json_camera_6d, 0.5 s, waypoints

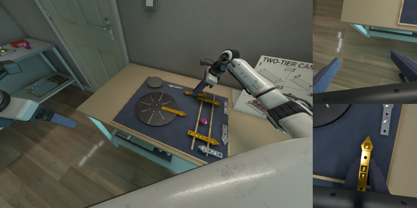R 248 -74 671, -29 53 80, 34 -72 60, 21. L -380 63 381, -12 38 91, 98 17 6, 128. Base. Head -16 50. Camera 509, 0 -64 -77
{"right": {"position": [0.248, -0.074, 0.671], "rotation": [-0.894, -0.447, -0.033, 0.340, -0.724, 0.600], "gripper": 0.021}, "left": {"position": [-0.380, 0.063, 0.381], "rotation": [0.133, -0.907, 0.399, 0.983, 0.172, 0.062], "gripper": 0.128}, "base": [0.000, 0.000, 0.000], "head": [-0.281, 0.878]}

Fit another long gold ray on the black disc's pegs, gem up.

{"right": {"position": [0.150, -0.084, 0.632], "rotation": [-0.886, -0.461, -0.053, 0.341, -0.723, 0.601], "gripper": 0.009}, "left": {"position": [-0.380, 0.063, 0.381], "rotation": [0.133, -0.907, 0.399, 0.983, 0.172, 0.062], "gripper": 0.128}, "base": [0.000, 0.000, 0.000], "head": [-0.281, 0.878]}
